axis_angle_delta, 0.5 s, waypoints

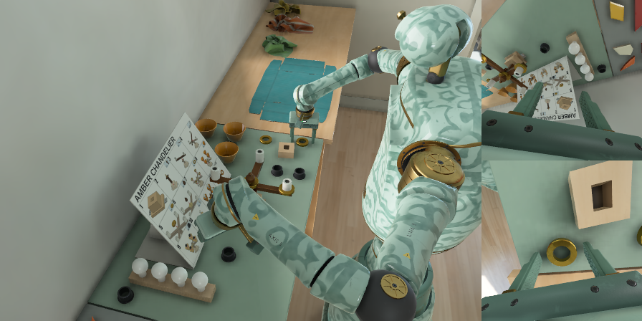R 391 -398 18, -1 0 -100, 99 14 -1, 71. L 481 365 325, 35 -33 -88, 68 73 -1, 62. Base. Camera 247 920 1047, 22 -72 -66, -96 -27 -3

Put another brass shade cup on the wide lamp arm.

right position: 0.0 0.0 -0.2; rotation: -0.40 -0.61 -0.69 0.8
left position: -0.1 0.1 0.1
